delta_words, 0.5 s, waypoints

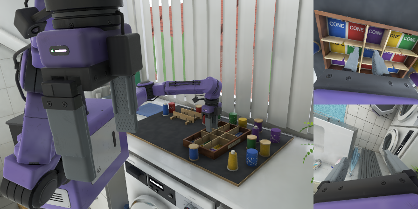R -66 129 254, 0 100 0, 32 0 95, 94. L 229 536 1131, 0 100 0, 76 0 65, 36. Base. Camera 622, -2 33 94, 100 7 0

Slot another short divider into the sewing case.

R away 1 L left 80 up 17 away 194 ccw 1 B500500500
